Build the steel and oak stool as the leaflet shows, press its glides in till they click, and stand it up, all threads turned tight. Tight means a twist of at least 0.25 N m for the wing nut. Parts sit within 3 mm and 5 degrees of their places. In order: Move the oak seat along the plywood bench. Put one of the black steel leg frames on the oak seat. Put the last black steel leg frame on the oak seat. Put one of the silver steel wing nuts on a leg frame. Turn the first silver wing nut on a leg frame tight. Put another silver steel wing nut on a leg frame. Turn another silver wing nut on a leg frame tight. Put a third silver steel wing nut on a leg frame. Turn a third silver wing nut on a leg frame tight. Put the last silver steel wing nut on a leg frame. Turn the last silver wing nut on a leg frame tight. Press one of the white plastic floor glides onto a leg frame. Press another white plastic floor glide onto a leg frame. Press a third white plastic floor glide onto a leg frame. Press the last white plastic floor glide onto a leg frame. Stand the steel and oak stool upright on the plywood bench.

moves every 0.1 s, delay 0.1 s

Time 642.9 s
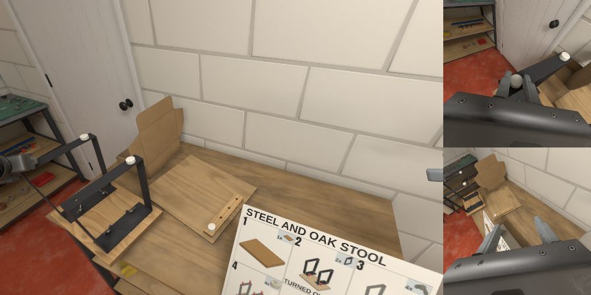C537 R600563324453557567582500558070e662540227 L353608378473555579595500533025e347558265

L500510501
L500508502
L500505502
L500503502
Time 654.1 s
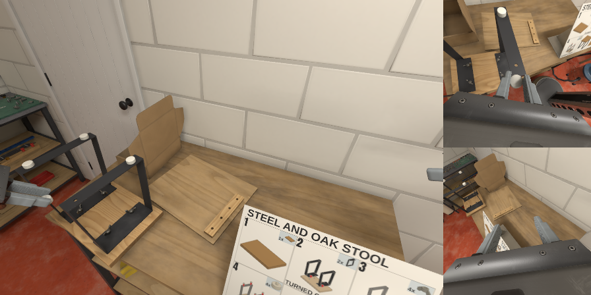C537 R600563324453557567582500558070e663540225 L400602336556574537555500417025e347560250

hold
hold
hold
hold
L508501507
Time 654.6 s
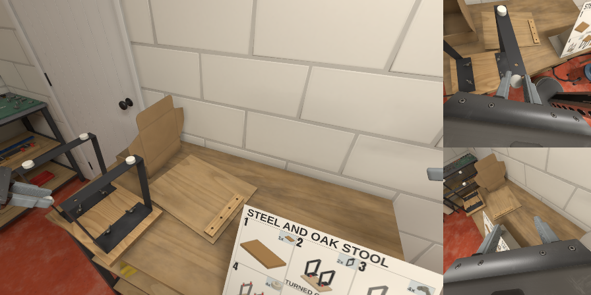C537 R600563324453557567582500558070e663540225 L400602336556574537555501417025e347560250

L517502513
L521502516
L520503516
L515505511501500500500
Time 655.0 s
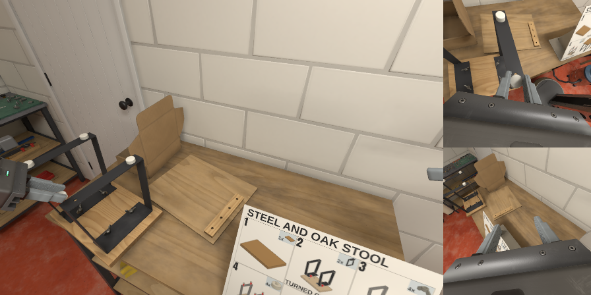C537 R600563324453557567582500557070e663540225 L407603342556574537555501417025e347557258

L508507505
L502505501
hold
hold
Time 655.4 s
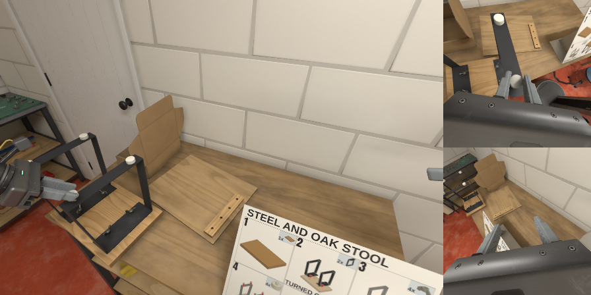C537 R600562324453557567582500558070e663540226 L409605344556574538555501417025e347557260

hold
hold
L500502500
L500505500
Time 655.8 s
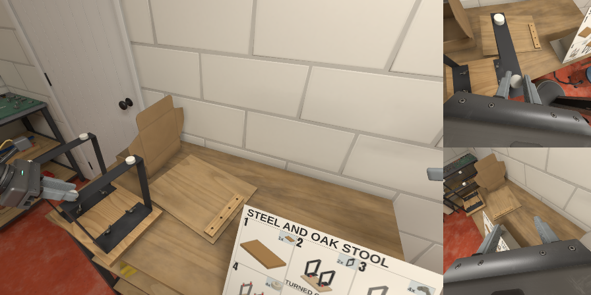C537 R600563324453557567582500558070e663540225 L409605344556574538555501417025e347557259

L500507500
L500508500
L500509500
hold
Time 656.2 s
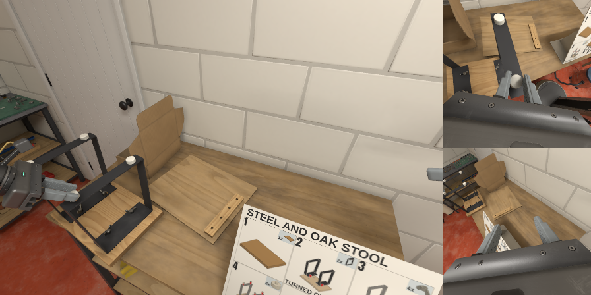C537 R600563324453557567582500558070e663540226 L409606344556573539555503417025e347557260

hold
L500508500
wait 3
L501507501
L501506501
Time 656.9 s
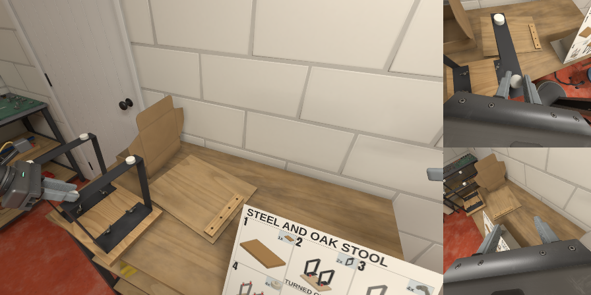C537 R600563324453557567582500558070e663540226 L409606344556573539555502417025e347557260

L500506501
hold
L499506501
L498505500
hold
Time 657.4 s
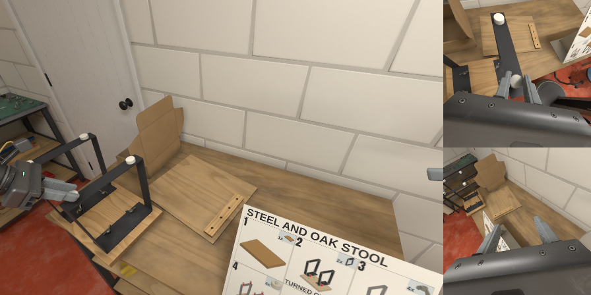C537 R600563324453557567582500558070e663540226 L409606344556573539555502417025e347557260

L499506499
hold
L500506498
L501506499
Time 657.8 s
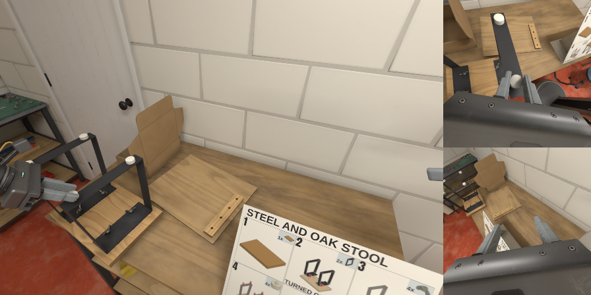C537 R600563324453557567582500558070e663540226 L409606344556573539555502417025e347557259

hold
L501506500
hold
L500505500
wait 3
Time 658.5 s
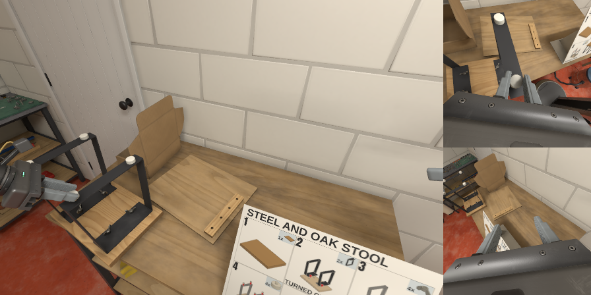C537 R600563324453557567582500558070e663540226 L409606344556573539555502417025e347557259

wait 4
L500504499
L499504499
L499504500
L499503501
hold
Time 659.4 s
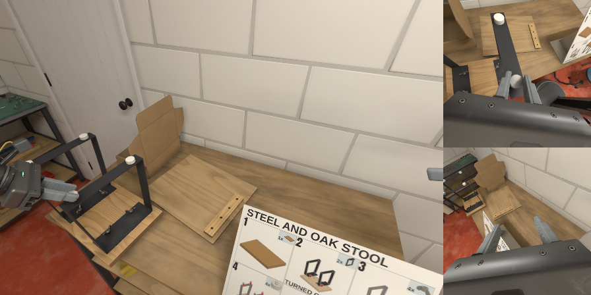C537 R600563324453557567582500558070e663540226 L409606344556574538555502417025e347557260

L500504501
hold
L501504501
L501503500
hold
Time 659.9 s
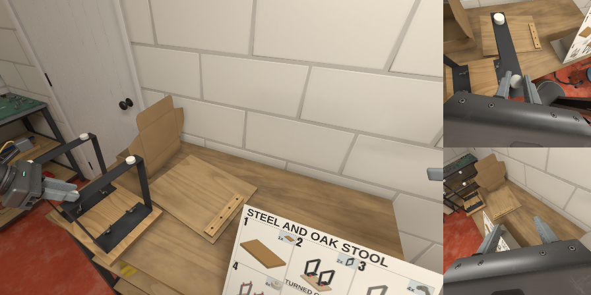C537 R600562324453557567582500558070e663540226 L409606344556574538555502417025e347557260

L502504499
hold
L500501499
L499500500
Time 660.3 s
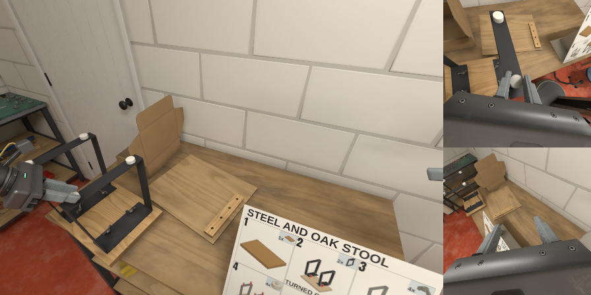C537 R600563324453557567582500558070e663540225 L410607343556574538555501417025e347557259

L499502500
L499503500
L499504500
L500505500499500501500
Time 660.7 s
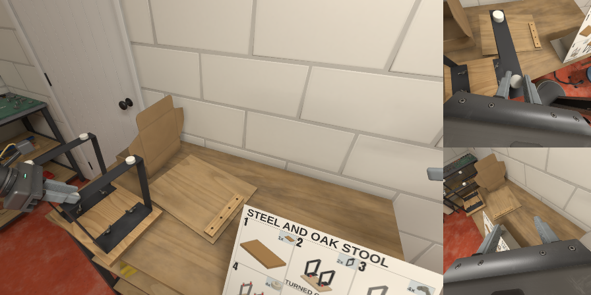C537 R600563324453557567582500558070e663540226 L410608344556574538555501417025e347557259

L500505499
L499506499499500500500
hold
hold
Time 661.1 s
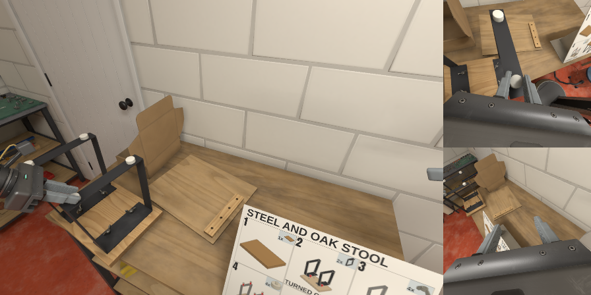C537 R600563324453557567582500558070e663540226 L409608344556573538555501417025e347557260

hold
L500505500498500500500
hold
L499501501500500500500
hold
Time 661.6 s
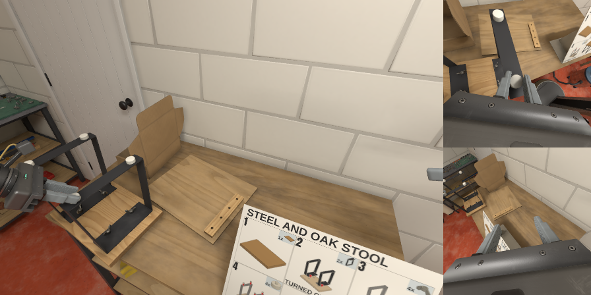C537 R600563324453557567582500558070e663540226 L410608344557573538555500417025e347557260

hold
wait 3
L499503500
L499506500
L499509500
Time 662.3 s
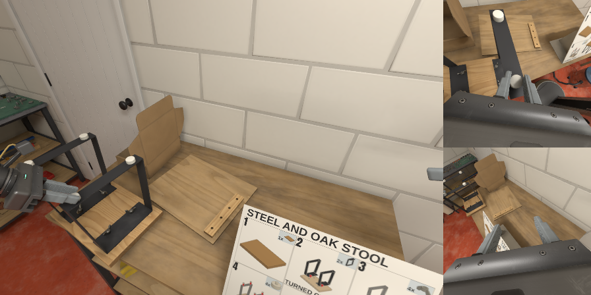C537 R600563324453557567582500558070e663540226 L409608344557573538555501417025e347557259

L499512501
L499514501
L499515501
L499517501
